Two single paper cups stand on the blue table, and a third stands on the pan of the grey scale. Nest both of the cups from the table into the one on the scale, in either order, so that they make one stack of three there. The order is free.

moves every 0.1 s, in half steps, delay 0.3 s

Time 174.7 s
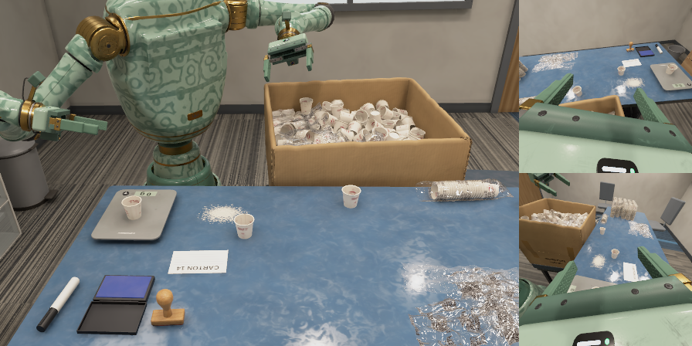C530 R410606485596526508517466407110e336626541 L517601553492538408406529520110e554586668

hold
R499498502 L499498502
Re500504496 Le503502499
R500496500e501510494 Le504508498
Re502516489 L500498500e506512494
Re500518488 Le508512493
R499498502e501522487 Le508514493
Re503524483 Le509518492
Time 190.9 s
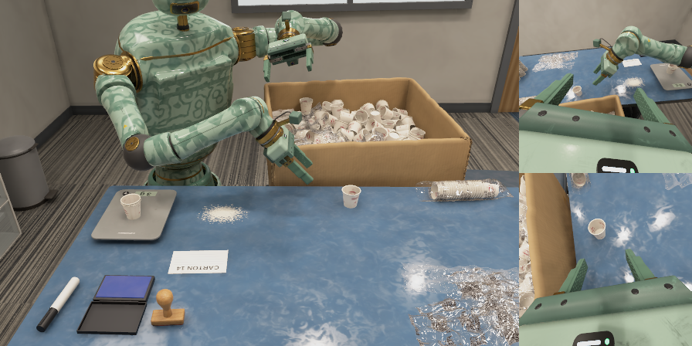C530 R531647499568573495492501400070e423632504 L517601553492538408406529520110e560599662

R550518501496500495500
R531512499
R515506497
R505502496
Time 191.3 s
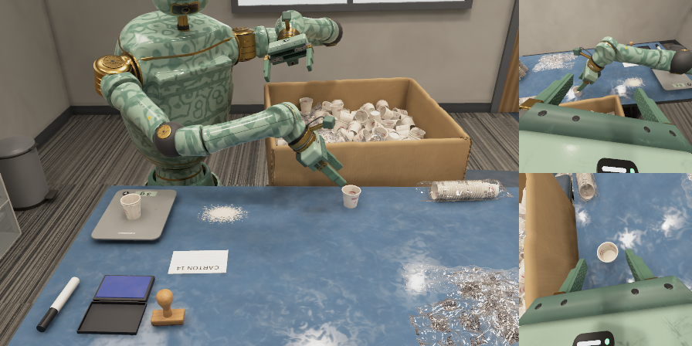C530 R550652502570572497495501400070e441628514 L517601553492538408406529520110e560599662

R501500498
R499498497500500500500
R498498499
hold
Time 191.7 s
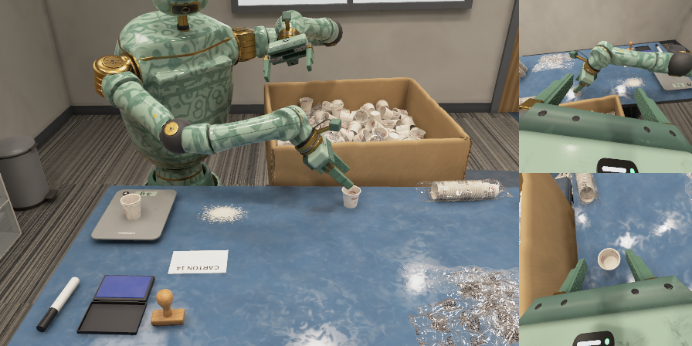C530 R554653502571571496494500400070e445628518 L517601553492538408406529520110e560599662

R505508499
R517524494
R520534493
R513534498
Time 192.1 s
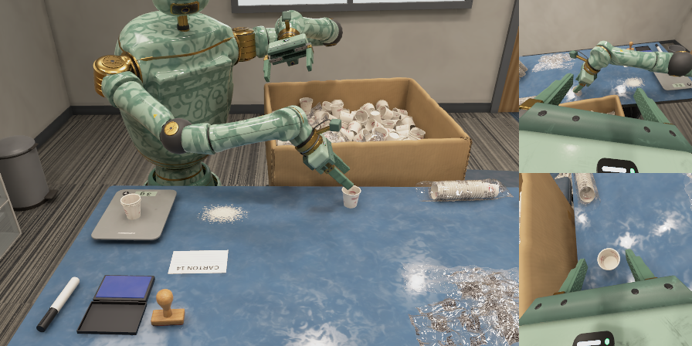C530 R554653501570571496494500400070e445628517 L517601553492538408406529520110e560599662

R504526500500500500486
R500514500
R498506499
hold
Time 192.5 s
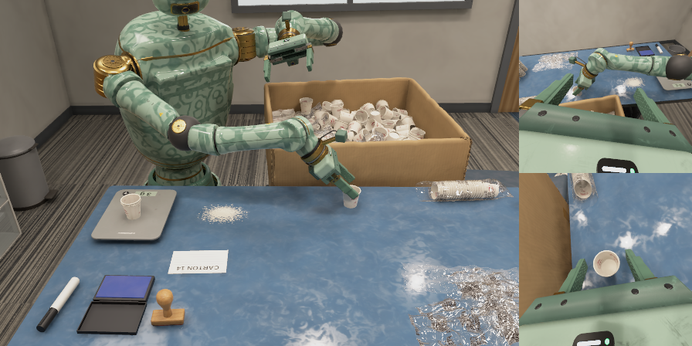C530 R557661500570571496495500400070e449628522 L517601553492538408406528520110e560599662

hold
R499498502
hold
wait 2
R499498502500500500486
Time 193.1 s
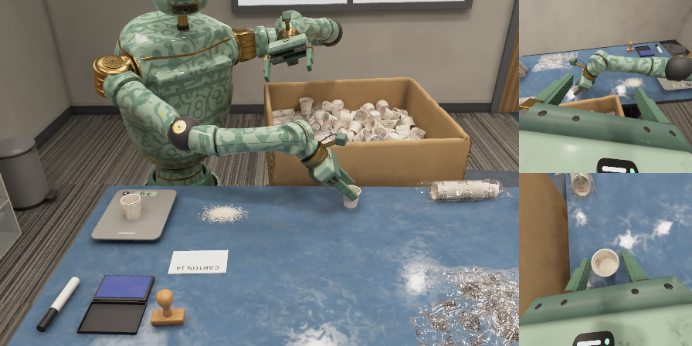C530 R557662500570571496495500400056e449628522 L517601553492538408406529520110e560599662

hold
hold
hold
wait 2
R496484500
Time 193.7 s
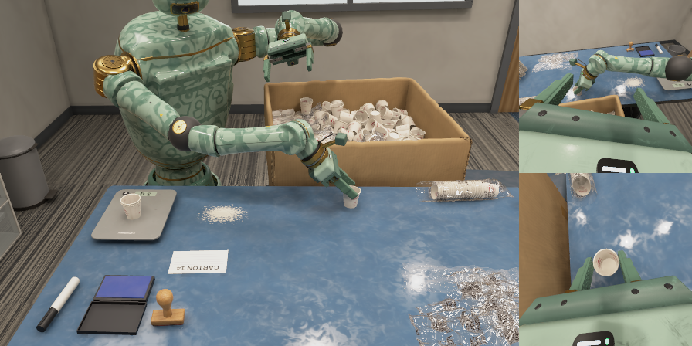C530 R557662500570571496495500400044e449628522 L517601553492538408406529520110e560599662

R491464499
R485442498
R477426500498502499500
R455420502
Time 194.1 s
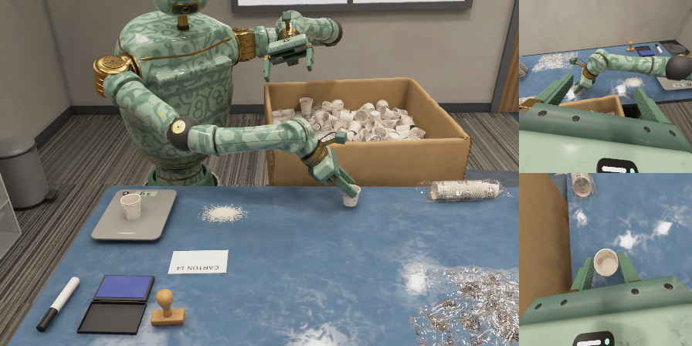C530 R557660500570571496495500400042e449628522 L517601553492538408406528520110e560599662

R433426500500502500500e443496451
R413446498502504501500
R401468500502504501500
R393486500502502501500
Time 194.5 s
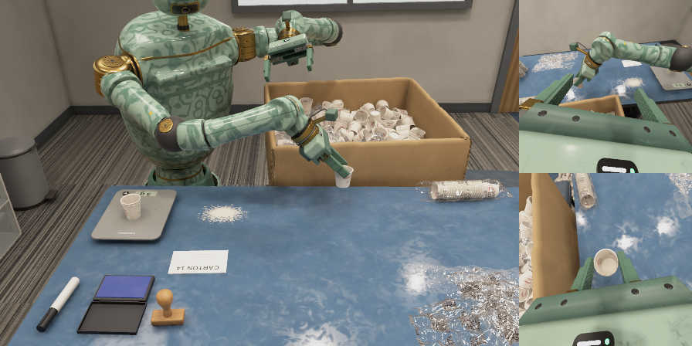C530 R549644500571571494493499400042e443625514 L518601553492538408406528520110e560599662

R392496499502502501500
R392500499500504500500
R392500499500504500500
R391500497502504501500
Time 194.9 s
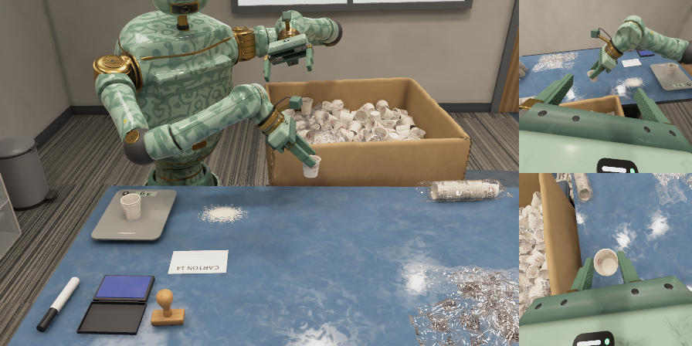C530 R527638500571570493490500400042e425627503 L517601553492538408406528520110e560599662

R391502497
R392502495502504501500e398508496
R390500494502504501500e396504504
R391500492501504503500
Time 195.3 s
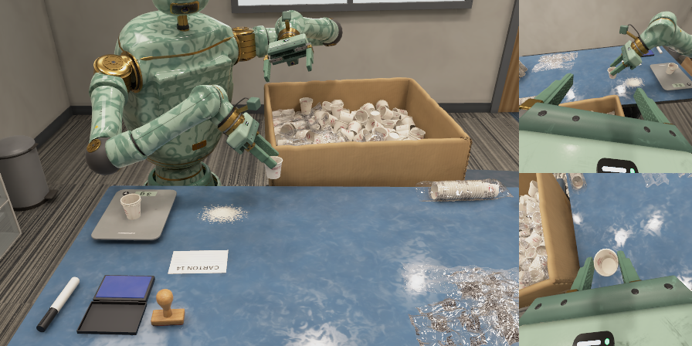C530 R504638500571570490487499401042e403630498 L517601553492538408406528520110e560599662

R392500490499504502500
R390500489500504500500
R389500488502504501500
R390502489502504501500
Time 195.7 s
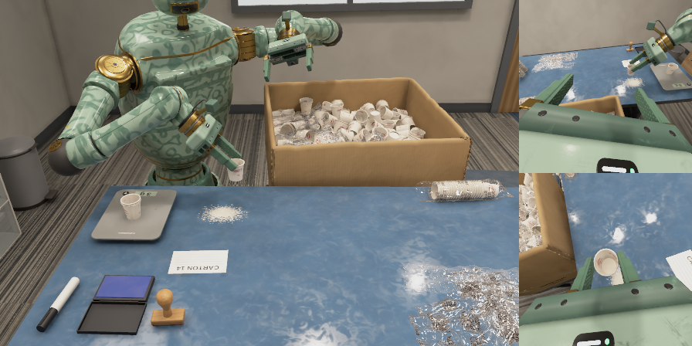C530 R480638498570570488483499401042e379631498 L517601553492538408406528520110e560599662

R392502490500504500500
R403500496
R414498501e423302580
R414498505501502503500
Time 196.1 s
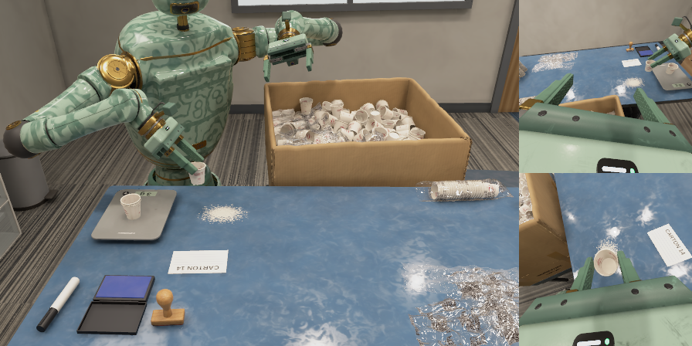C530 R456639496570570486480500402042e351622506 L517601553492538408406528520110e560599662

R402500505500504500500 L500500500
R398504512500504500500
R406504515500504500500 L497498501
R426506515
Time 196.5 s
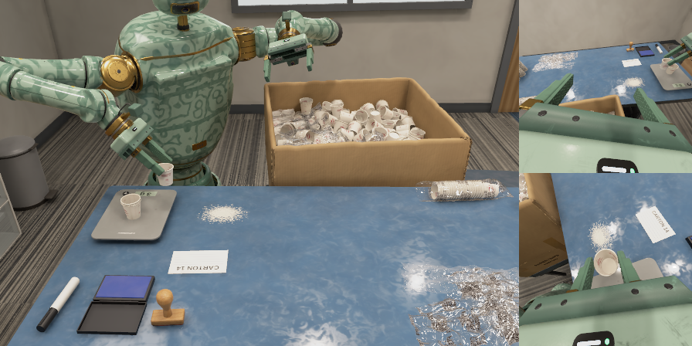C530 R433639497569571484478500402042e331579529 L518601553492538408406528520110e560599662

R447506511
R464504507
R479502504
R490502501
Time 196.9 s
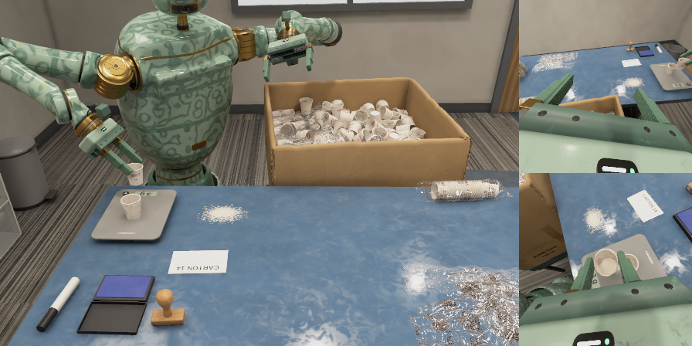C530 R418640500569570483476500403042e324576545 L517601553492538408406528520110e560599662

hold
hold
hold
R504500481500502500500
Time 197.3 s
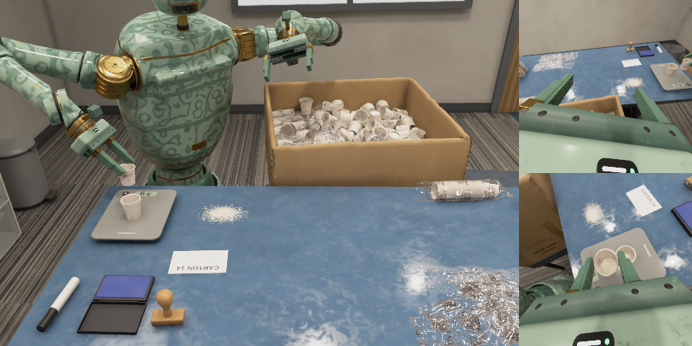C530 R414641500569570483476500403042e322577550 L517601553492538408406529520110e560599662

R510504462
R514510452
R511514453
R507522467
R503530483
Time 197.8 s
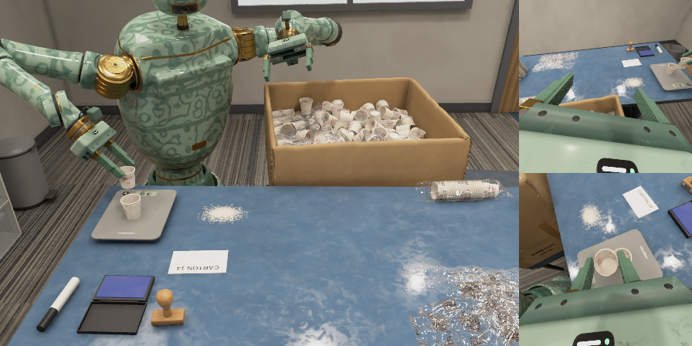C530 R415641496569571483476500403042e323578546 L517601553492538408406529520110e560599662

R500534496
R498532499
R499530502
R499524502
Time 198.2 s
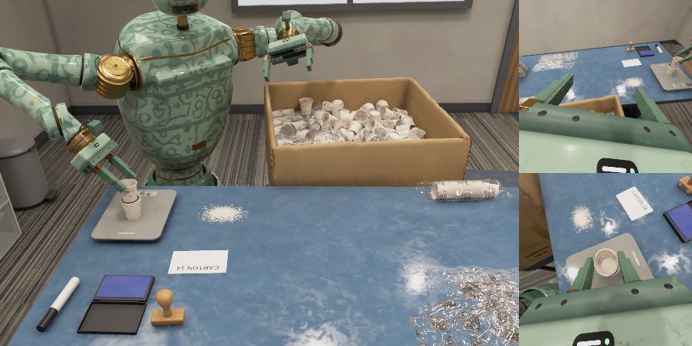C530 R417646489569571483476500403042e325582538 L517601553492538408406529520110e560599662

R499516502
R500508500
hold
hold
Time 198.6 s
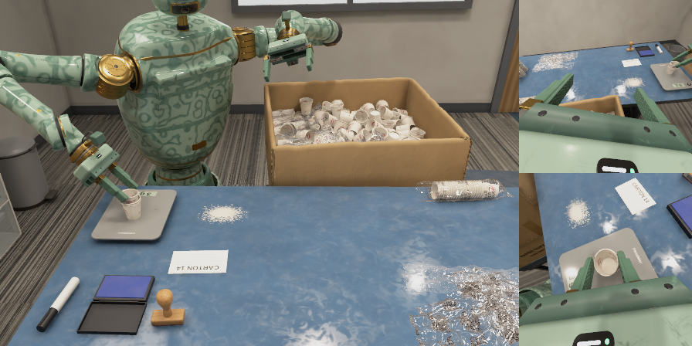C530 R417653488569571483476500403042e326583535 L517601553492538408406529520110e560599662

hold
R499500502500500500528
hold
hold
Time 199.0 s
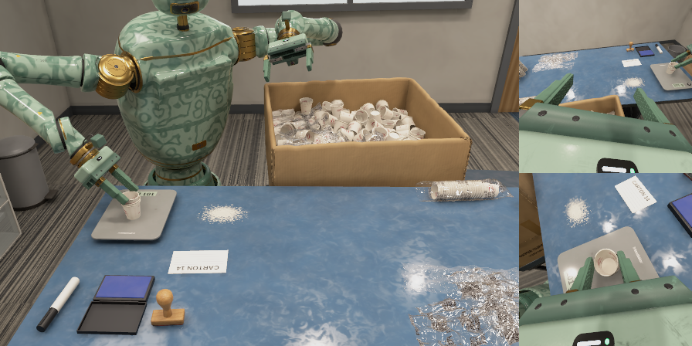C530 R417654488569570483476500403042e326584535 L517601553492538408406529520110e560599662

hold
R500496500
R497482501
R497462501
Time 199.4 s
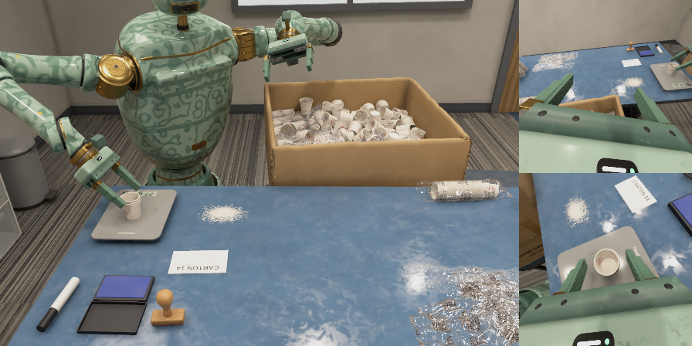C530 R417654488569571483476500403070e326583535 L517601553492538408406529520110e560599662

R492442502500504500500e489488531
R483426502500508500500
R466420506500510500500
R455422511500512500500
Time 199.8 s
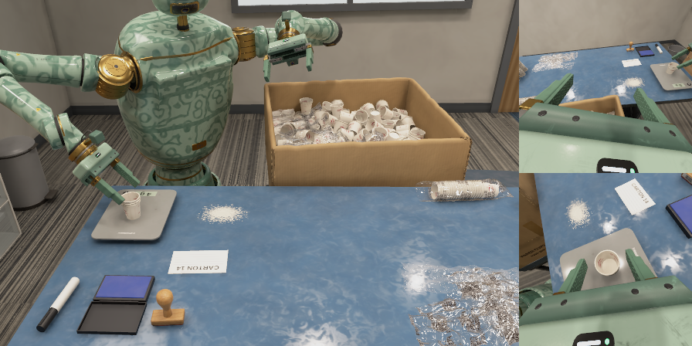C530 R417650488569571483475500403070e325582537 L517601553492538408406529520110e560599662

R447436511500512500500
R447456511500510500500
R458474508501506498500
R471486506501504498500
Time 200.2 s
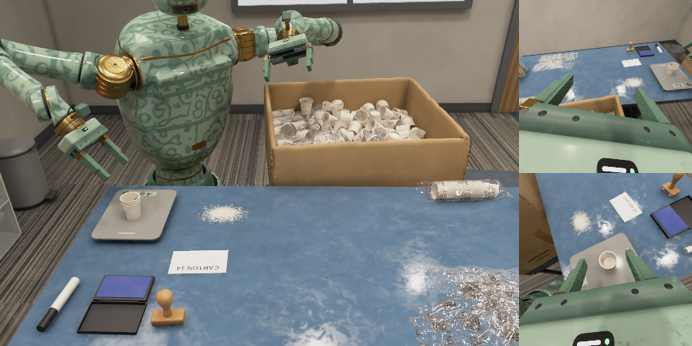C530 R410634490567571477468500405070e322577550 L517601553492538408406529520110e560599662

R485494503
R492496502
hold
hold
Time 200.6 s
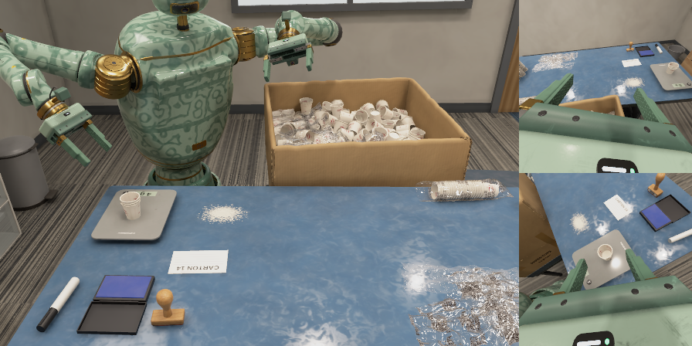C530 R401627492566570473463500407070e319577561 L517601553492538408406529520110e560599662

R500500500
hold
hold
hold
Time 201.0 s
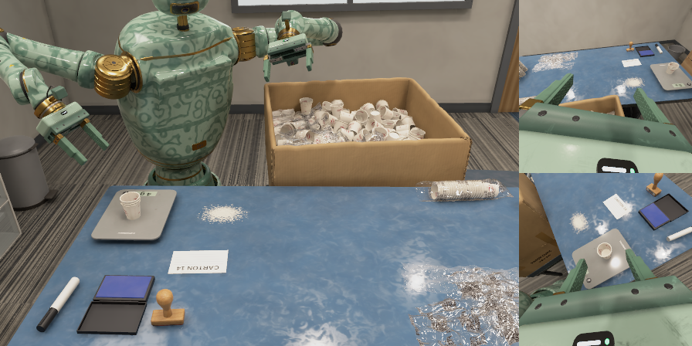C530 R400627492566570473462500407070e319577563 L517601553492538408406529520110e560599662

hold
hold
hold
hold
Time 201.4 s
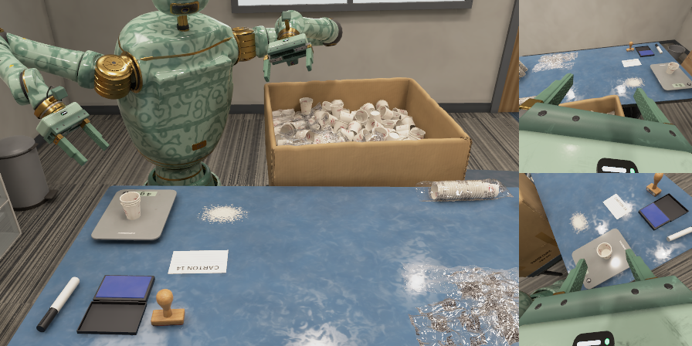C530 R400627492566570473462500407070e319577562 L517601553492538408406529520110e560599662

hold
hold
hold
hold
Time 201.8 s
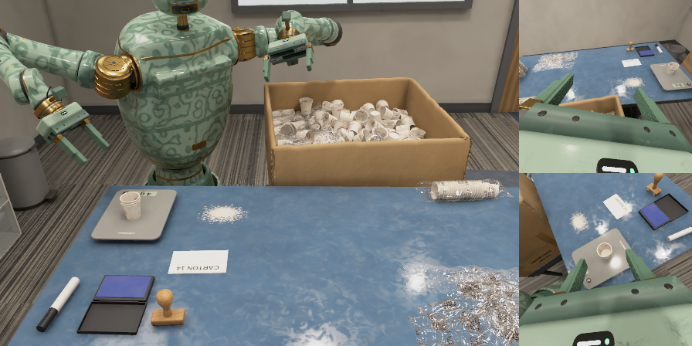C530 R400627492566570473462500407070e319577562 L517601553492538408406529520110e560599662

done
